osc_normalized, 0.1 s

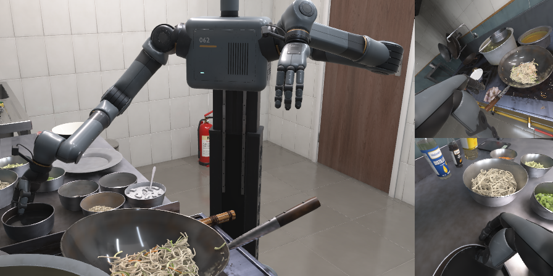R 595 -518 34, 64 10 -76, -45 -75 -48, 21, tips 17 27 124, 25 65 125, 6 64 125, -14 63 121. L 481 237 398, 0 0 -100, -100 0 0, 96, tips 17 13 122, 29 -106 123, 6 -107 125, -18 -107 121. Camera 1516 313 636, -91 -25 -32, -26 97 -1

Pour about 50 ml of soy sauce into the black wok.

[0.000, 0.000, 0.000, 0.000, 0.000, 0.000, 0.50, -0.005, 0.008, 0.000, 0.000, 0.000, 0.000, 0.000, 0.000, 0.000, 0.000, 0.000, 0.000, 0.000, 0.000, 0.000, 0.000, 0.000, 0.000, -1.00, 0.000, 0.000, 0.000, 0.000, 0.000, 0.000, 0.000, 0.000, 0.000, 0.000, 0.000, 0.000]
